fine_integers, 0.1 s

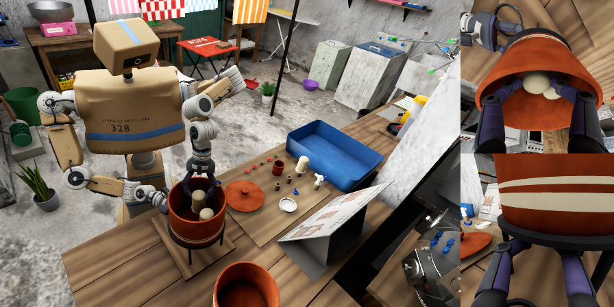R 484 162 108, 70 71 4, 71 -70 -2, 0, tips 0 -5 144, 0 9 146. L 500 177 243, 23 -11 -97, 39 92 -1, 41, tips 0 28 145, 0 -29 146. Base. Camera 1032 49 907, -70 30 -65, 32 94 9
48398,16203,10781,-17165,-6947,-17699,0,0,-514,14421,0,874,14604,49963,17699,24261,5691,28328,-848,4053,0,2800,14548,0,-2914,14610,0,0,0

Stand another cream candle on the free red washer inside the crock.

48397,16200,10783,-17162,-6944,-17701,0,0,1966,12735,0,-2634,12302,50029,17743,23715,5678,28322,-860,2567,0,-21,13516,0,1330,12566,-2,-8,0
